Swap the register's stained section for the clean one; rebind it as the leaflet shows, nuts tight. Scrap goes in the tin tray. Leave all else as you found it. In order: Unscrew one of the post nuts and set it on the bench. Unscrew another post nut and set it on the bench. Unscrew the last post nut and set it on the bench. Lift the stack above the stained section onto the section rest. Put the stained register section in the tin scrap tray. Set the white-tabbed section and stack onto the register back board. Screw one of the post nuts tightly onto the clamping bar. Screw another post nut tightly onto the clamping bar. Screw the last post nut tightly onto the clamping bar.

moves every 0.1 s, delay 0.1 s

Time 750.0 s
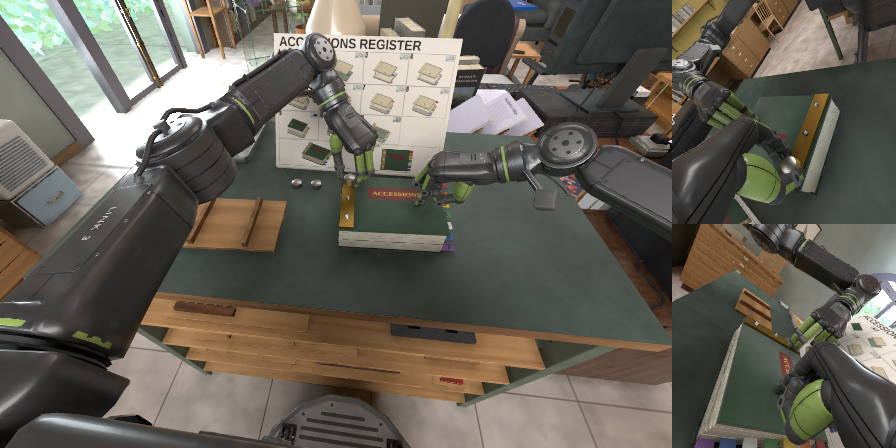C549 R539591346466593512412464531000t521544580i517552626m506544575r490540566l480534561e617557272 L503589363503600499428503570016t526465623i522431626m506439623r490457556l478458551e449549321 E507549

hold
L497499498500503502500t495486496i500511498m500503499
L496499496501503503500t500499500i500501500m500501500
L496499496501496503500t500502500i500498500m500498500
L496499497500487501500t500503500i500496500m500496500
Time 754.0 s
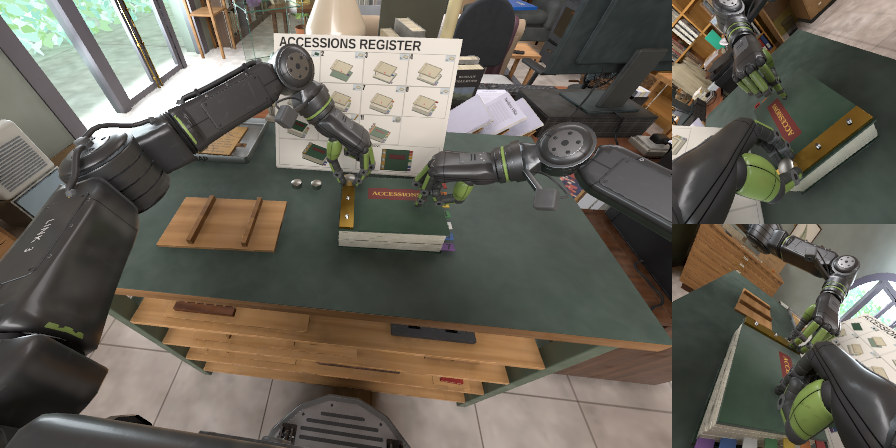C549 R539591346466593512412464531000t521544580i517552626m506544575r490540566l480534561e617557272 L502589362501600500403501525012t526463623i524436626m506437624r490457556l478458551e429553320 E507549

L498497500500526501500t490477491i498518494
L498498501500526501500
L498498501500526501500t487479491i500520493
L497498501501525501500t491478490i500519493
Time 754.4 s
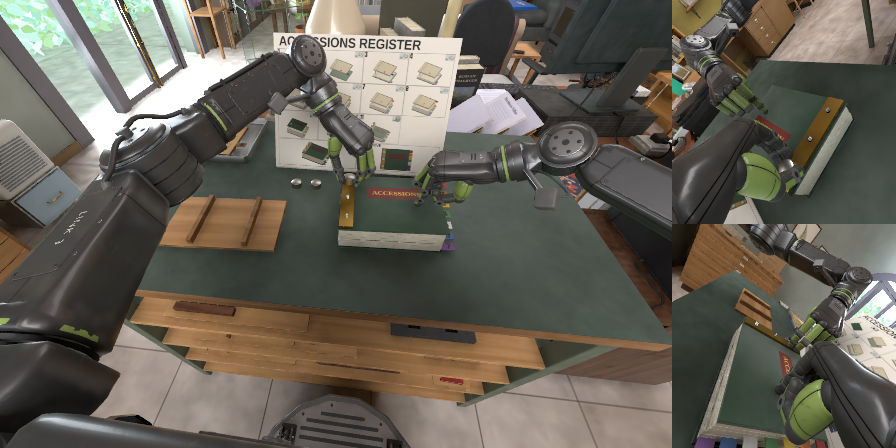C549 R539590346466593512412464531000t521544580i516552626m506544575r490540566l480534561e617557272 L502588363501600500417501555011t529462623i522433626m506438624r489457556l478458551e439551322 E507549

L496498500501516502500
L495498499500507502500
L495498499
hold
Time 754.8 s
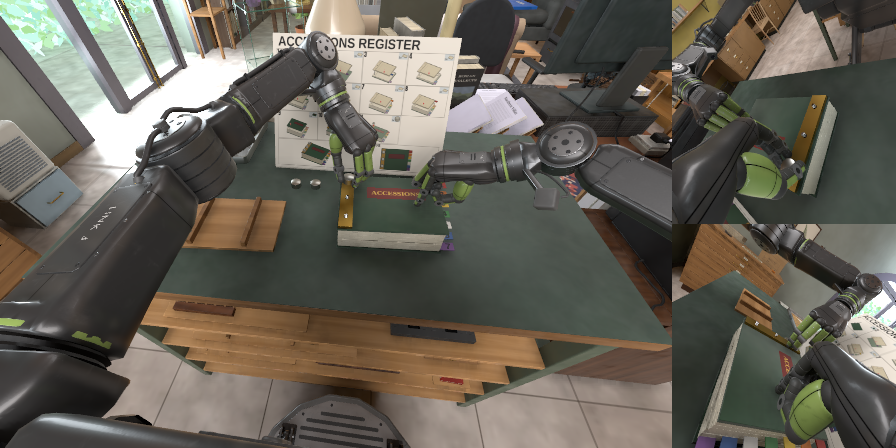C549 R538590346466593512412464531000t521544580i516553626m506544575r490540566l480534561e616557272 L502588363502600500431501573008t533459621i521431627m506440623r489457556l478458551e449549321 E507549

hold
L499499499500500500500
hold
Lt486487495i500519494
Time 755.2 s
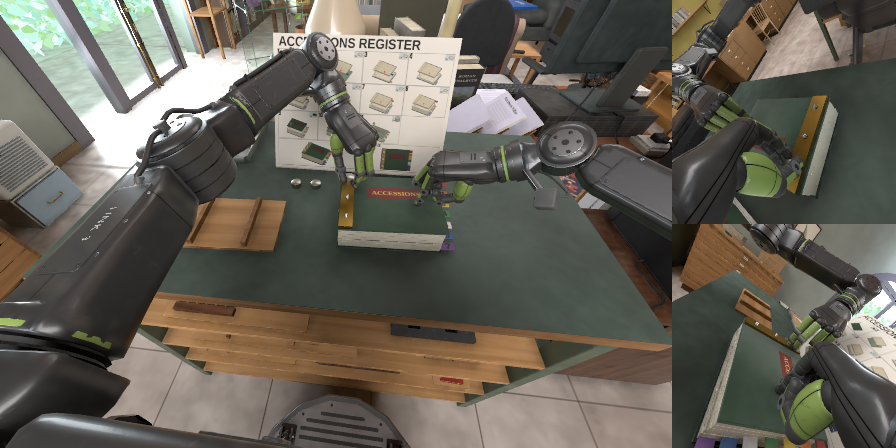C549 R539590346466593513412464531000t521544580i516553626m506544575r490540566l480534561e616557272 L503588363503600500431502572000t533449617i522434626m506442622r489457556l478458551e449549321 E507549

hold
Lt490494497
L495499501500500502500t489499500i500514496m500500499r500500501l500500501
L493498500500498503500t488513505i501505498m500493502r500500503
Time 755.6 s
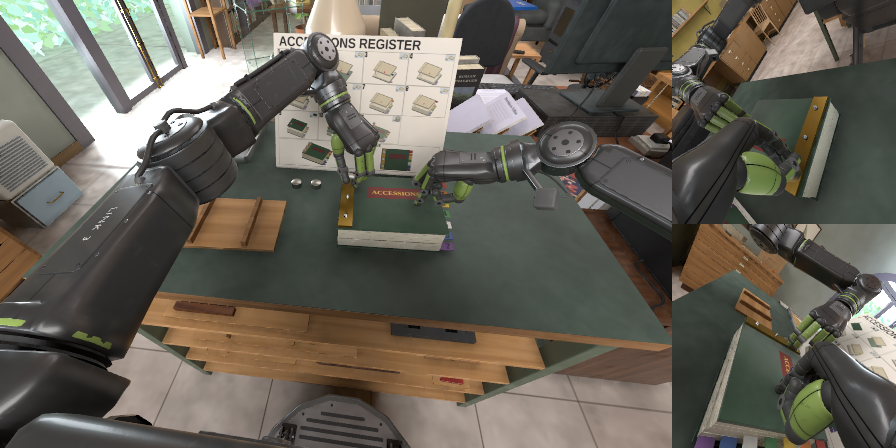C549 R539590346466593513412464531000t521544580i516553626m506544575r490540566l480534561e616557272 L503588362503600500431502572000t533449617i521434626m506442622r489457556l478458551e449549321 E507549

L492498500500496503500t487526507i502496499m501488503r500501506l501502504
L493498501500494502500t487530507i502495499m501488503r500502508l501502507
L496499502501492501500t486531506i502494500
L500500500500491501500t488516502i501497501m500497501r500502503
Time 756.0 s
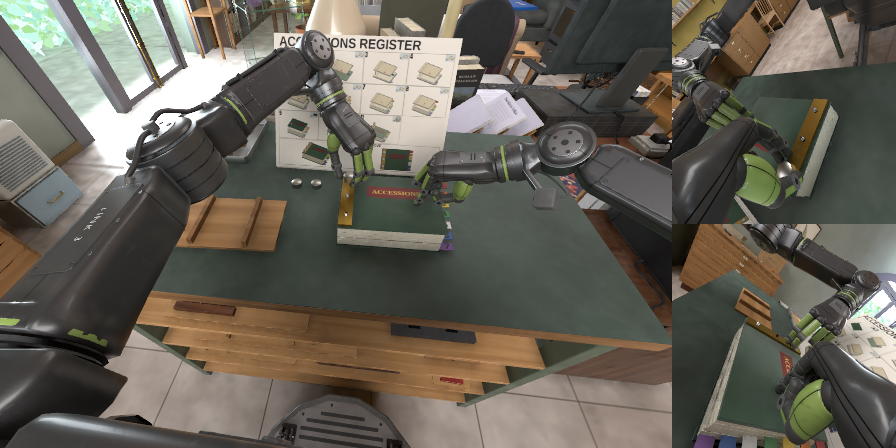C549 R539590346466593513412464531000t521544580i516552626m506544575r490540566l480534561e617557272 L502588363501600500425500566032t519477624i523430625m507429625r490459564l478461558e445550322 E507549

L500499499500488501500t495502500r500500502
L500499498500483500500t499496500l500500501
L499500499500471500500
L499500499500458500500t501497500e450505493
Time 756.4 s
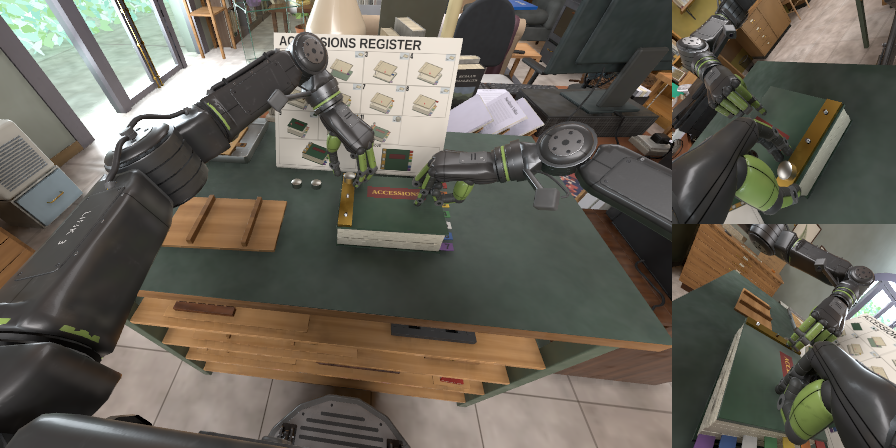C549 R539590346466593513412464531000t521544580i516553626m506544575r490540566l480534561e617557272 L502588363499600500409499542035t514478625i524429626m506429625r490459566l478461559e434552321 E507549

L499499498500452500500
L500499497500451499500
L501499498500452499500
L501499499500455499500
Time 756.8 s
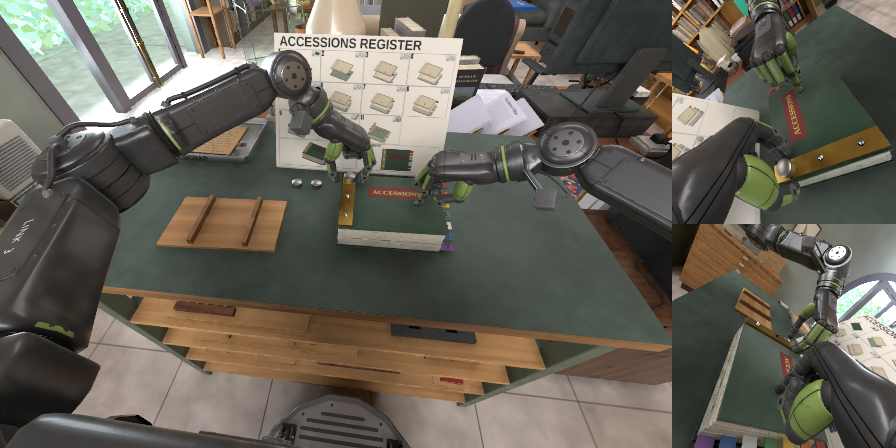C549 R539591346467593513412464531000t521544580i516553626m506544575r490540566l480534561e617557272 L502588362499600500404499472034t515477625i524429626m506429625r490459566l478461560e417551317 E507549

L501499499500464499500e490484496
L501499499500482499500
hold
hold
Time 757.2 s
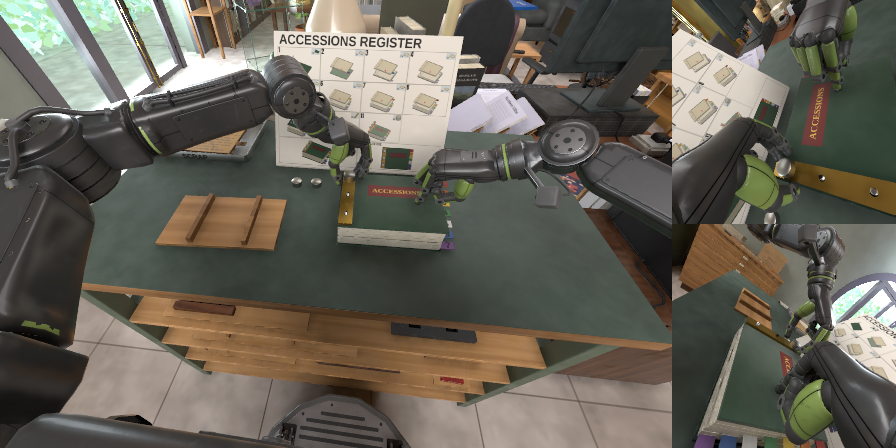C549 R539590346466593513412464532000t521544580i516553626m506544575r490540566l480534561e617557272 L502587362500600500418501443034t515477625i524429626m506429625r490459566l478461560e414546316 E507549

hold
L500500502t500495500i500507500m500505500
L500500504
L501500502t500495500i500508500m500506500
Lt500495500i500508499m500505500
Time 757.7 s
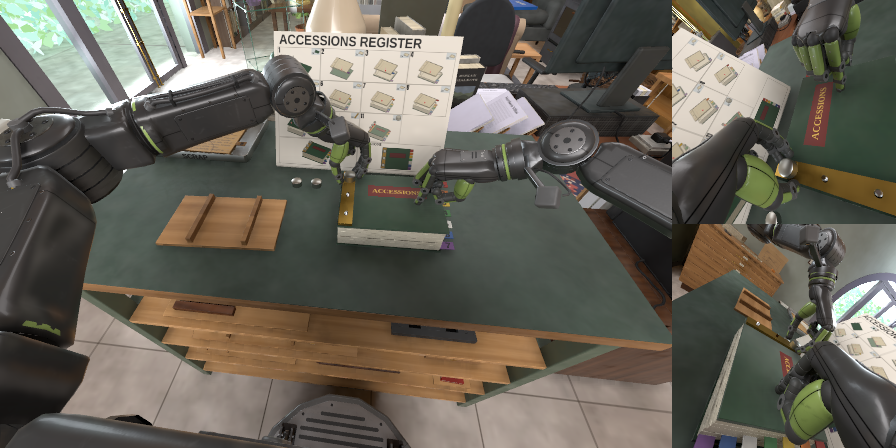C549 R539590346466593513412464531000t521544580i516553626m506544575r490540566l480534561e617557272 L503587363500600500418500443024t515473625i524435626m506433625r490459566l478461560e414546317 E507549

Lt500495500i500502499m500505500
Lt500498500m500500499
Lt501491497i499507498m500504498r500500499l501500499
Lt502482494i498512497m499509496r500500497l501500497
hold
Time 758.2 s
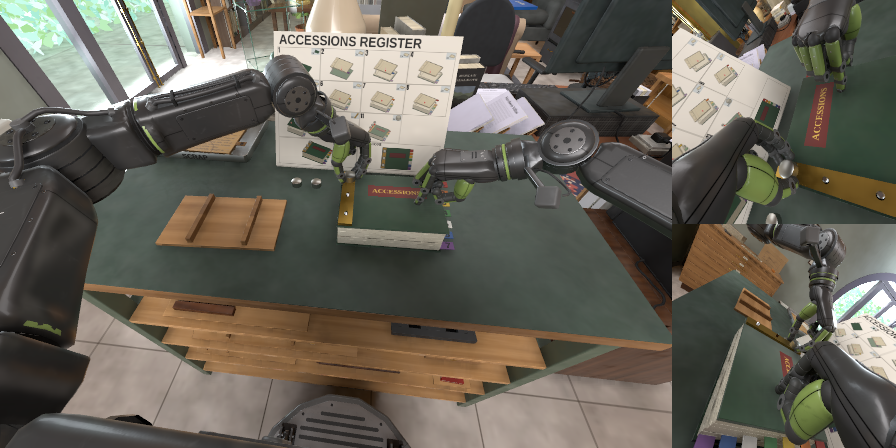C549 R539590346466593513412464531000t521544580i516553626m506544575r490540566l480534561e617557272 L503587363500600500418500443018t515470624i525438625m506435625r490459566l479461559e415546317 E507549

L499499500500501500500t503483494m500509497r500500497l501500497
L499499500500504500500r500500497l501500498
L499499500500506500500l501500498
L499499499500510500500i497511496r500500497l500500498
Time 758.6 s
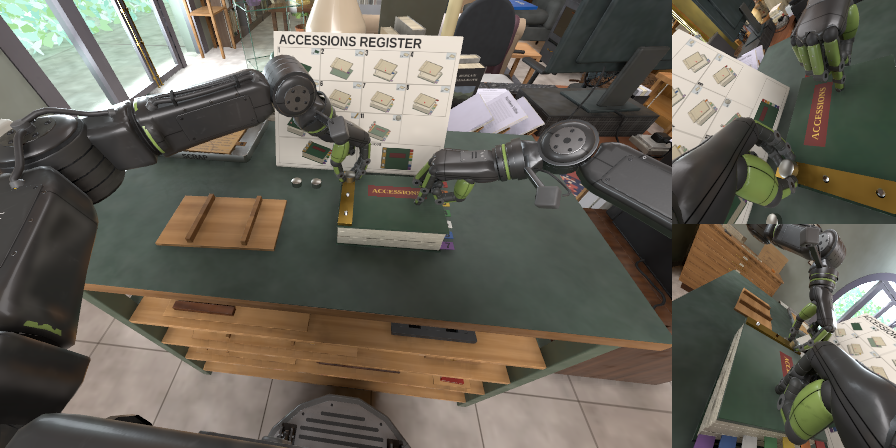C549 R539590346466593513412464531000t521544580i516553626m506544575r490540566l480534561e617557272 L503587363500600500416500446016t515469624i525439626m506437625r490460562l479460555e415547317 E507549

L499499499500515500500
L499499499500522500500t501481494i497513496m500508497r500499497l500500498
L499499499500528500500t500479492i498514495m500509496r500499497l500499498
L498499499500530500500t499476491i498516495m499511496
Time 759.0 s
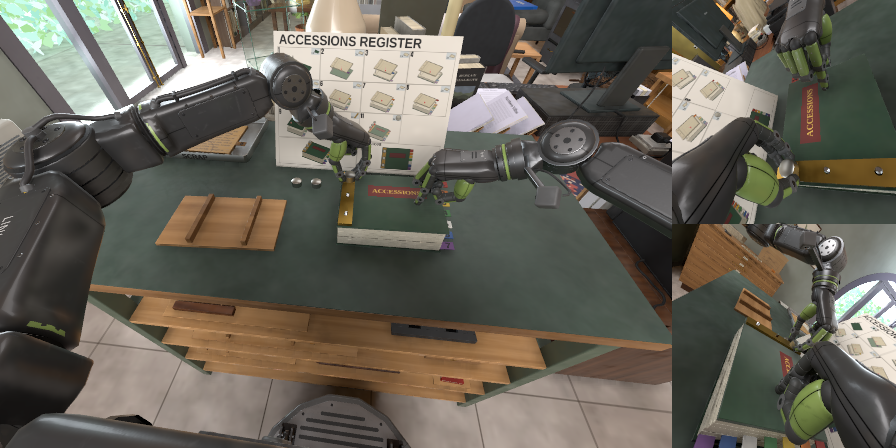C549 R539590346466593513412464531000t521544580i516553626m506544575r490540566l480534561e617557272 L503587363500600500405500470016t518468624i524438626m506438625r490459559l479460553e417550318 E507549

L498499500500531500500t497477491r500499498l500499499
L498499500500531500500i497516494l500499499e525501507
L498499500500529500500r500499499
L498499501500518500500
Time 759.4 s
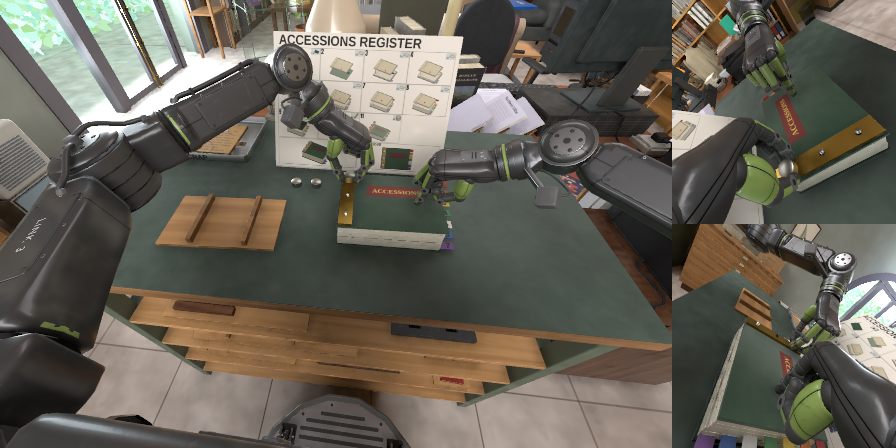C549 R539590346466593513412464531000t521544580i516553626m506544575r490540566l480534561e617557272 L502588363501600500401501515014t519467624i525438626m505438625r490458557l478459551e427552320 E507549

Lt494478492m501509496r500499499
L498498500500501501500
Lt492478492
Lt494484494i498513496m500507497
